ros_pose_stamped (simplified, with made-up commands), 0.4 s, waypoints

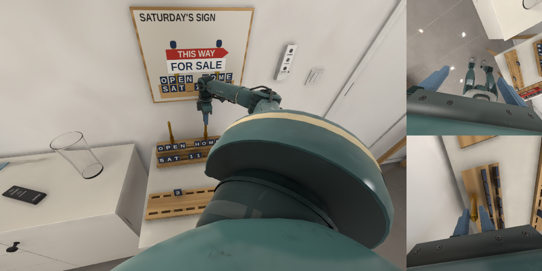R 407 -629 209, -1 -1 -100, -66 76 0, 22. L 383 163 541, 0 0 -100, 0 -100 0, 110. Base. Head -58 40. Camera 74 -72 649, 41 -65 -64, -85 -53 0
right_pose: {position: {x: 0.4074, y: -0.6293, z: 0.2091}, orientation: {x: 0.350, y: -0.937, z: 0.003, w: 0.005}}
right_gripper: {position: 0.0223}
left_pose: {position: {x: 0.3833, y: 0.1635, z: 0.5410}, orientation: {x: 1.000, y: 0.001, z: 0.001, w: 0.000}}
left_gripper: {position: 0.1100}
base: {forward: 0.0000, left: 0.0000, turn_left: 0.000}
head: {pan: -1.012, tilt: 0.699}

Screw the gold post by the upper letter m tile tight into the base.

right_pose: {position: {x: 0.4076, y: -0.6293, z: 0.2091}, orientation: {x: 0.720, y: -0.694, z: 0.000, w: 0.004}}
right_gripper: {position: 0.0293}
base: {forward: -0.0001, left: 0.0000, turn_left: 0.000}
head: {pan: -1.009, tilt: 0.698}
